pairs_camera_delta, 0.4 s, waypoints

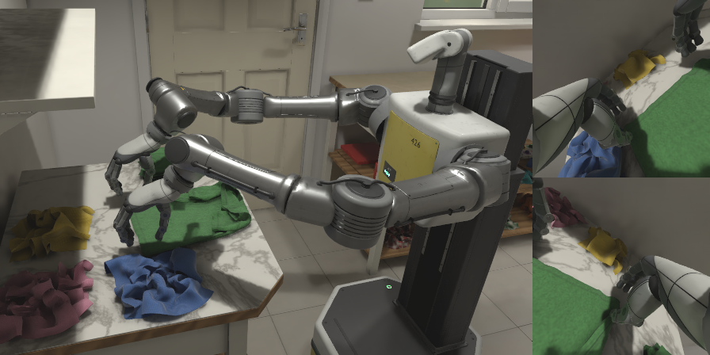R -339 29 1174, -13 88 46, -94 3 -33, 44, tips 14 21 134, 24 81 135, 7 81 135, -11 81 131. L -265 123 1012, -14 87 47, 96 1 26, 43, tips 14 -21 134, 25 -80 135, 6 -80 135, -11 -81 131. Base. Camera 1457, 5 -87 -49

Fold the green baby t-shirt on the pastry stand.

R: position x=-7 y=+22 z=+10 rotation rx=+0.4 ry=-0.1 rz=+0.2 grip=-1 thumb thumb_x=+0 thumb_y=+0 thumb_z=+0 | L: position x=-4 y=+23 z=+8 rotation rx=-0.4 ry=-0.1 rz=+0.1 grip=-1 thumb thumb_x=+0 thumb_y=+0 thumb_z=+0
